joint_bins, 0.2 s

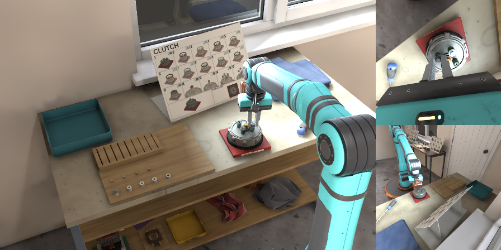R joints 29 0 110 0 70 8, 564 -283 101, 0 0 -100, 61 79 0, 16. Camera -161 671 1103, 57 -50 -65, -68 -74 -2

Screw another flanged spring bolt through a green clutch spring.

128 128 128 128 128 43 36
